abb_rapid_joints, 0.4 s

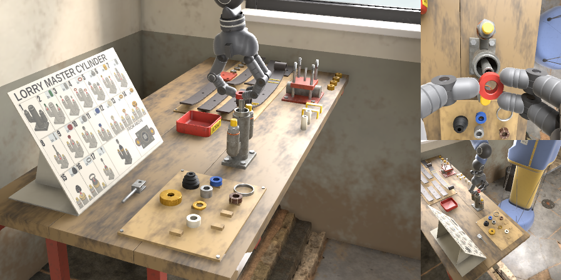R joints 119 26 -124 103 -72 27 3, 727 -155 183, -15 -9 -98, -92 37 11, 20, tips 0 -24 159, 15 19 160, -15 19 160. Torso joints 684. Base. Camera 775 1106 629, 2 -91 -41, -100 -3 2
MoveAbsJ [119.0,25.5,-124.5,103.4,-71.7,27.3,2.9], vmax, fine, tool0;
g_MoveTo 20.3;
Set_thumb [0.0,-24.1,158.7];
Set_index [15.2,18.8,160.2];
Set_middle [-15.2,18.7,160.0];
Set_torso [684.4];
Set_base [0.0,0.0,0.0];

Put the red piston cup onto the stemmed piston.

MoveAbsJ [119.1,26.3,-124.7,104.0,-71.8,26.9,2.5], vmax, fine, tool0;
g_MoveTo 17.4;
Set_thumb [0.0,-22.5,158.2];
Set_index [15.2,17.3,159.7];
Set_middle [-15.2,17.2,159.4];
